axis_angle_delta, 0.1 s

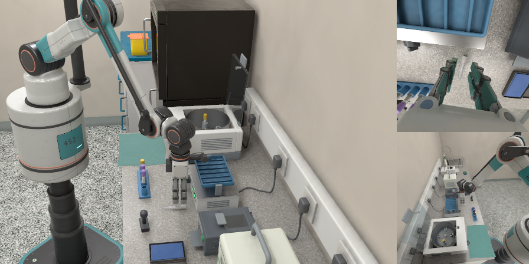R 696 8 977, 0 0 -100, 61 -79 0, 36. Camera 1344 -856 1863, -48 72 -51, 82 57 4

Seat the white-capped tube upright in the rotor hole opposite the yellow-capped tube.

position: -0.1 0.0 -0.5; rotation: -0.79 0.61 0.09 0.1
